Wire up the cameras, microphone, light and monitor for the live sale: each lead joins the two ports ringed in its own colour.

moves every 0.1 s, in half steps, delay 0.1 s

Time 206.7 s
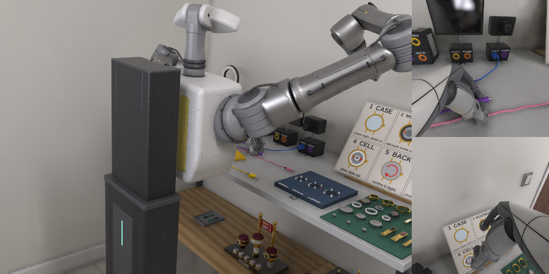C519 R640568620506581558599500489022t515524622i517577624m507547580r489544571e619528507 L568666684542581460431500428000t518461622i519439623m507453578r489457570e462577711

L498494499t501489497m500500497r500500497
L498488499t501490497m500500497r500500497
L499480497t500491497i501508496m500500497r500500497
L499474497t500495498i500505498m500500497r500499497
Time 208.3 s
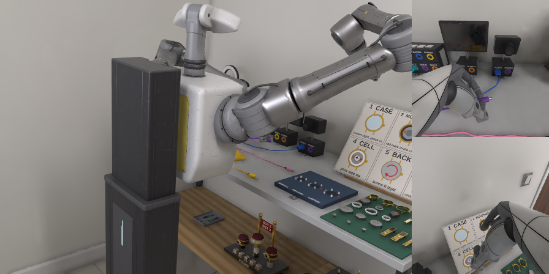C519 R640568620507581558599500489022t515524622i517577624m507547580r489544571e618528507 L576649682549583473452499412000t518460622i520439623m507452569r489454561e472572711

L532486488503464503500t504469482i506528479
L530492487503464503500t505466479i508530476
L530498487501464504500t505466480
L530498487501464504500t504466480
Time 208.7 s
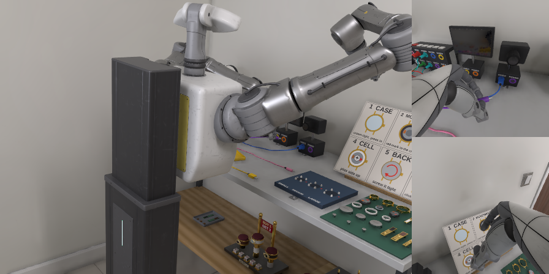C519 R640568620507581558599500489022t515524622i517577624m507547580r489544571e619528507 L584647680552585488479499402000t518459622i519439623m507451568r489453561e488574709

L532498488501464504500t505466480
L530500487501464503500t505466479
L530500487501464503500t505466479
L530498487501464504500t505466479
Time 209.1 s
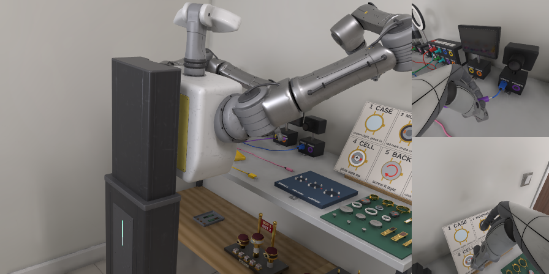C519 R640568620507581558599500489022t515524622i517577624m507547580r489544571e619527507 L590647678551586500502499400000t518459622i519439623m507451568r489453561e504578704

L532498488501464504500t505466479
L531500489501464504500t505466479
Re501502504 L529500489501464504500t505466479r500500499e574500457
L529500489499464504500t505466479e573488453
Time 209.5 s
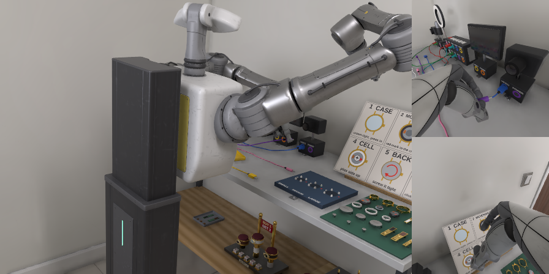C519 R640568620507581558599500489022t515524622i517577624m507547580r489544571e618527507 L597647676546588515531500405000t518459622i519439623m507451568r489453561e520580696

L529500489499466504500t505466479e570484450
L529510491499468502500t505466479e564490450
L526522492499470502500t505466479e559500450
L528532497499472502500t505466479e552510452
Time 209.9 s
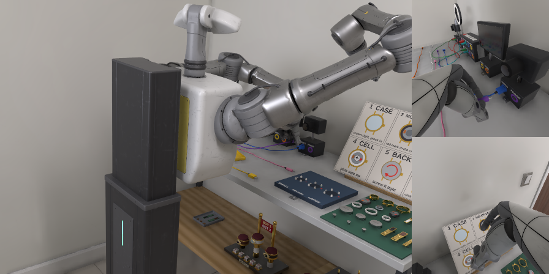C519 R640568619507581558599500489022t515524622i517577624m507547580r489544571e618528507 L603649675540588524551500414000t518459622i519439623m507451568r489453560e533577685

L531538502499476502500t505466479
L533536513499486502500t505466479
L536528525498494499500t505466479
L532522530t505466479
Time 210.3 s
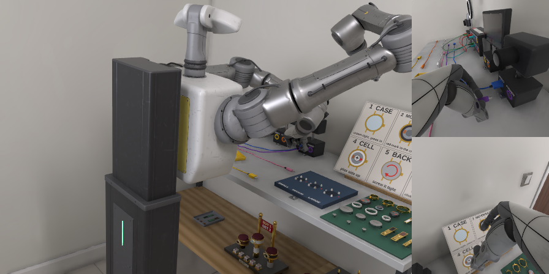C519 R640568619506581558599500489022t515524622i517577624m507547580r489544571e618528507 L611658677534589529563501423000t518459622i519439623m507451568r489453560e540582678

L527516526t505466479
L516508516t505466479
Lt505466479
Lt504468481i507529479m500500499
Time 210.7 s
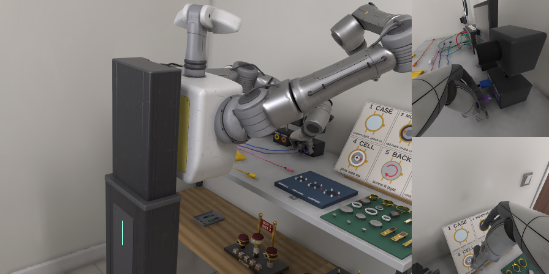C519 R640568619506581558599500489022t515524622i517577624m507547580r489544571e618528507 L615660681535589528563500422000t518459622i519439623m507451568r489453560e541584676

Lt504473485i506525483m500500498r500500499
Lt502477489i504521488m500499497r499499498
Lt502483492i503516492
L499498504t502484492i503515492m499500500r500499500
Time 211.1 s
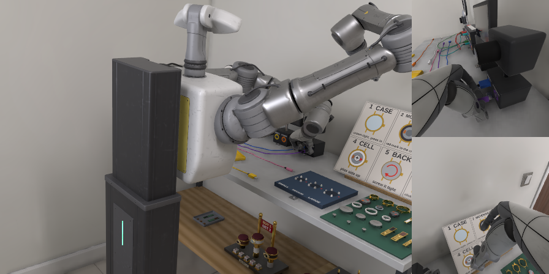C519 R640568619506581558599500489022t515524622i517577624m507547580r489544571e618528507 L615660681535589528563500422000t518459622i520439623m507450566r489453559e541584677

L501498509503500499500t502484492m500501501r500500501
L505498510t502484493m500501502
L508496509t502484493
L508496509t502484492
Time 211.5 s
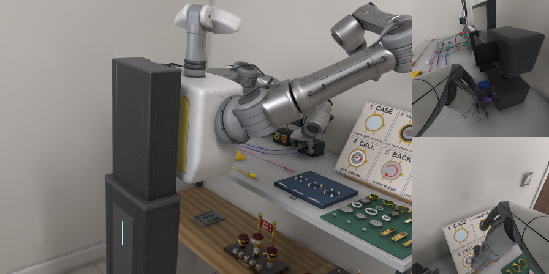C519 R640568619506581558599500489022t515524622i517577624m507547580r489544571e618528507 L617660683535589529563500422000t518460622i519439623m507451567r489453559e542584676

L504498508t502484492r500501501
L504500506t502482492i503516491
L506500508t503478490i504519489
L506500508t503475487i504522486
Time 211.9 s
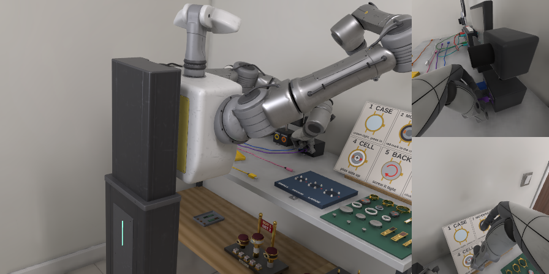C519 R640568619506581558599500489022t515524622i517577624m507547580r489544571e618528507 L617660683535589529563500422000t518460622i520439623m507451567r489454560e542585675

Lt504471485i505525483
Lt504468482i506528480
Lt505466479i507530477
Lt505466479
Lt505466479
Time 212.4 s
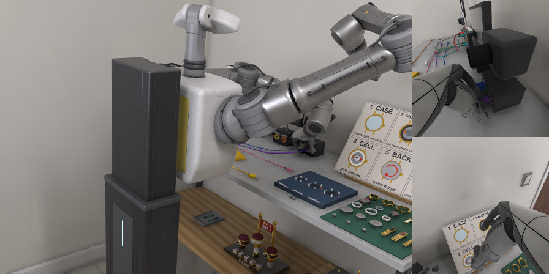C519 R640568619506581558599500489022t515524622i517577624m507547580r489544571e618528507 L618660683535589529563500422000t518460622i519439623m507451567r489454560e542585675

L502502505t505466480
L504502506t505466480
L508502509t505466480
L511502512t505466479
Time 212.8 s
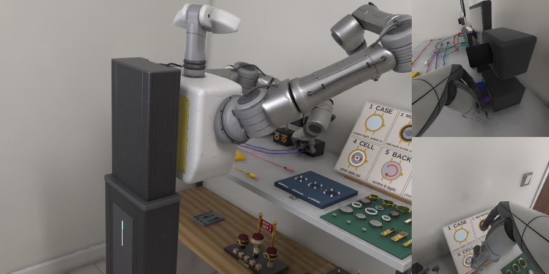C519 R640568619506581558599500489022t515524622i517577624m507547580r489544571e618528507 L618660683535589529563500422000t518459622i519439623m507451567r489454560e543585675

L512502515t504466480i507531476
Lt504466480
L508500509t504466480
Lt504466480
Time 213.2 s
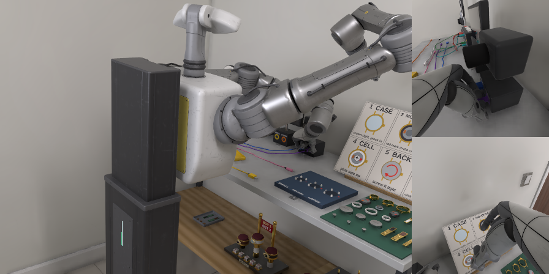C519 R640568619507581558599500489022t515524622i517577624m507547580r489544571e618528507 L619660684535589529563501422000t518459622i519439623m507451567r489454560e543585674

Lt504466480
Lt504466480
L504500508t504466480
L497500503t504466480
L496498501t504466480
Lt504466480
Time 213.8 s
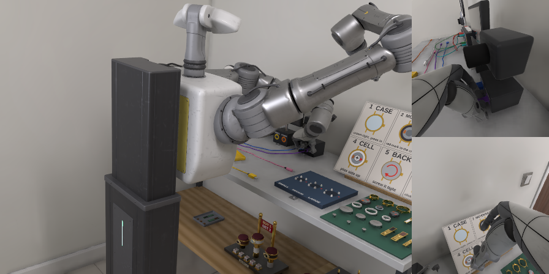C519 R640569620506581558599500489022t515524622i517577624m507547580r489544571e618528507 L619660684535589530563501422000t518459622i519439623m507451567r489454560e543585675

L496498501t504466480i507531476
Lt504466480
Lt504466480
Lt502482492i503518490
L498498499500500500500t500500499i500501500
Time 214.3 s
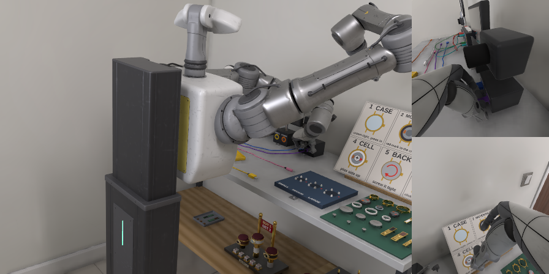C519 R640568619506581558599500489022t515524622i517577624m507547580r489544571e618528507 L619660684535589529563501422000t518459622i519439623m507451567r489454560e543585675

Lt500501500i500499500
Li499499500
L493490496t500500499i500499500
L483470488t500501500i500499500
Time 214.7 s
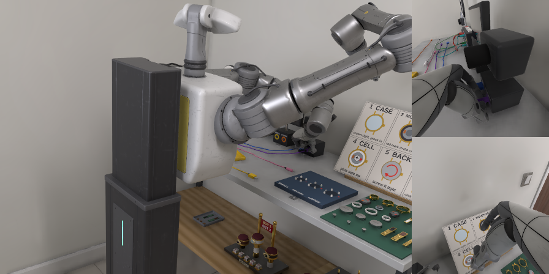C519 R640568619506581558599500489022t515524622i517577624m507547580r489544571e618528507 L619660684535589530563501422001t518461622i519438623m507451567r489454560e542584675

L472452484500498500500t499505500i499495500m500500501
L460442486500496500500t499508500i499492500m500501506r500502505
L448438499501490498500t498510500i498490500r501503507e477454524
L433438522501480498500m500500506r501503507e473432523
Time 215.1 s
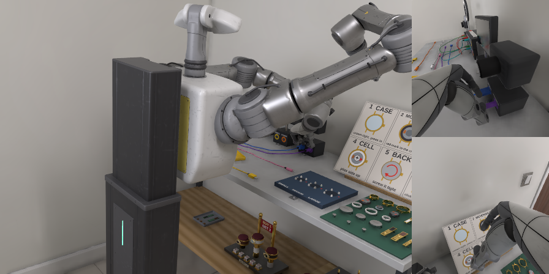C519 R640568619506581558599500489022t515524622i517577624m507547580r489544571e618528507 L612650681535589530564501423009t517467622i518431623m507452571r489455563e538576680

L424438537501474498500m500500506r500501506e471414518
L419438544502470501500m500500506r500500504e464418517
L416444548502468501500m500501505e460430518
L414454553502466501500e458438517
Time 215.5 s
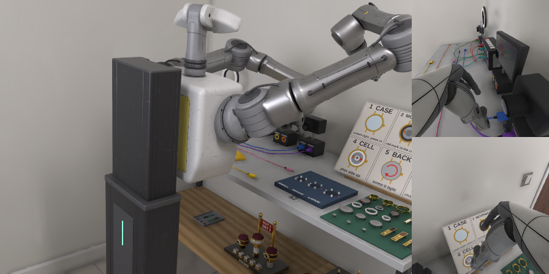C519 R640568619506581558599500489022t515524622i517577624m507547580r489544571e618527507 L597638689530587538577501437017t516473622i517426623m507452578r489457570e530558684

L412466559502466501500r500500501e456450519
L413478563503464499500e453474526
L412492565503464499500e453482526
L413500570502462501500e458488524
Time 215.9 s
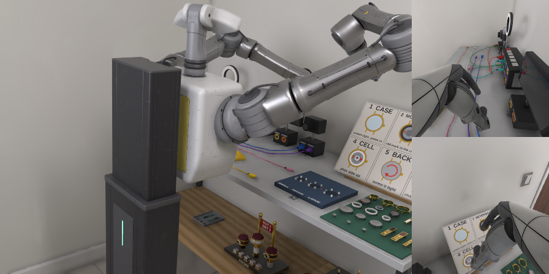C519 R640568620506581558599500489022t515524622i517577624m507547580r489544571e618528507 L577632704520586546592500460017t516473622i517426623m507453580r489457571e520550690

L415502570502462501500e457496526
L415504568503464499500
L415504568503464499500
L415504568504464501500
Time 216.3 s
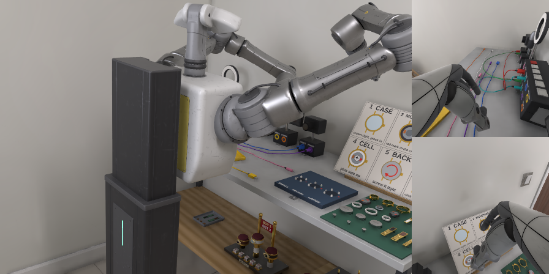C519 R640568620506581558599500489022t515524622i517577624m507547580r489544571e618528507 L561633717509585551598500482017t516473622i517426623m507453580r489457571e509550696

L415504568504464501500
L418506567504464501500
L418504567504464501500
L417504569504464499500
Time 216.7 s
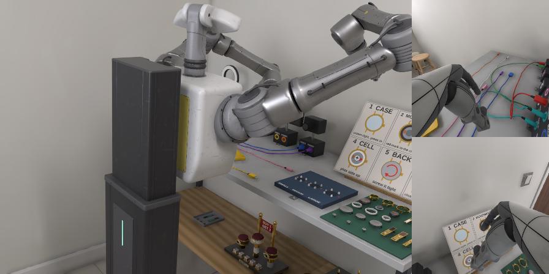C519 R640568620506581558599500489022t515524622i517577624m507547580r489544571e618528507 L543634732495584553600501509017t516473622i517426623m507453580r489457571e498553702

L416506567504464499500
L418506567504466501500
L421514566504466501500
L424524561504468501500
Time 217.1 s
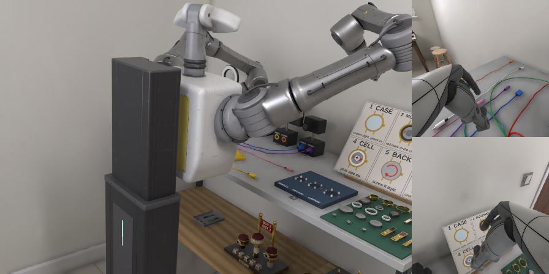C519 R640568620506581558599500489022t515524622i517577624m507547580r489544571e618528507 L525635747481583552594500534017t516473622i517426623m507453580r489457571e489557706

L431538553504472501500
L438548546504476501500
L443556542502478501500
L447560537502480501500
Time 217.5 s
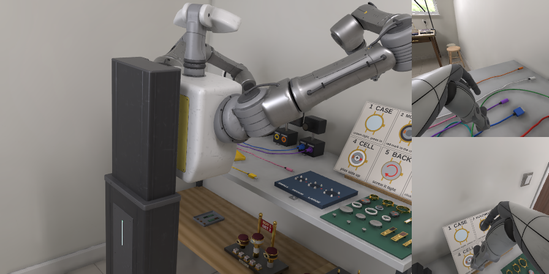C519 R640568620507581558599500489022t515524622i517577624m507547580r489544571e618528507 L511645758470582549585500553017t516473622i517426623m507453580r489457571e487567708

L455556533502482501500
L464544526502486501500
L476528515502490501500
L488510504
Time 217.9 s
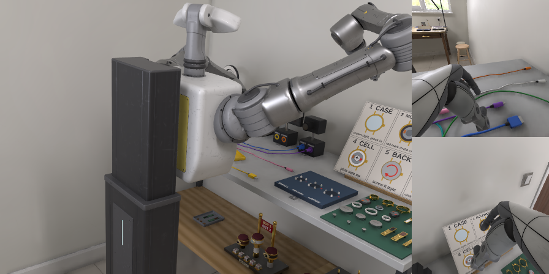C519 R640568620507581558599500489022t515524622i517577624m507547580r489544571e618528507 L502656765463582545578501563017t516473622i517426623m507453580r489457571e488577709

L496500499503500499500
hold
hold
L491504508500502500500t500497500i500503500
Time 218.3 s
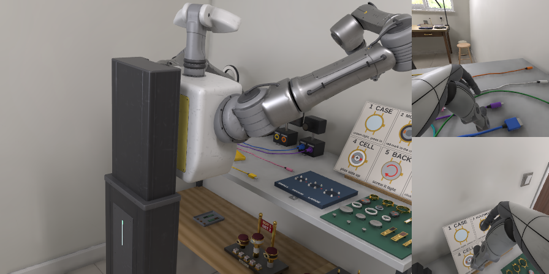C519 R640568620507581558599500489022t515524622i517577624m507547580r489544571e618528507 L501657766463581545577500564017t516473622i517426623m507453580r489457571e487577709

L483512520500504500500i500503499
L477516524500506500500t501485496i502514494m500500498r500499498
L478518522500506500500t500498500i500502500m499500500r500499500
L482520517t500494499i501505499m500500499r500500499
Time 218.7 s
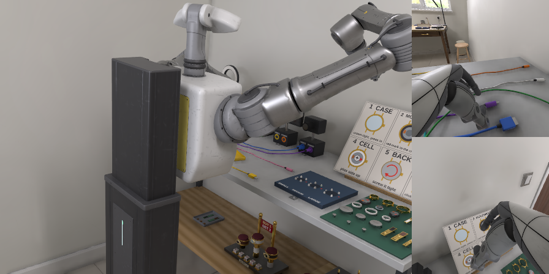C519 R640568620506581558599500489022t515524622i517577624m507547580r489544571e618528507 L498660770464581546579500562004t517464620i519435620m507453579r489456570e487580709

L488522511500504500500t499505502i499495503m500500501r500501501
L494524504
L497522501r500500501
L499514497
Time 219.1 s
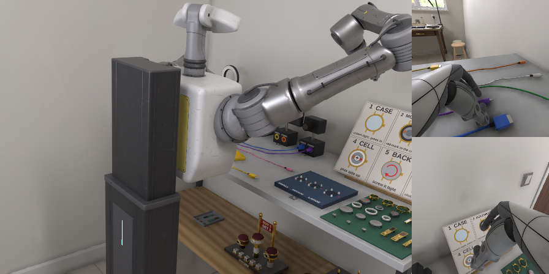C519 R640568620507581558599500489022t515524622i517577624m507547580r489544571e618528507 L496666773465582546580500560009t517468622i518431623m507453580r489457571e488585709

hold
hold
L499500497
Lt500500501i500501501
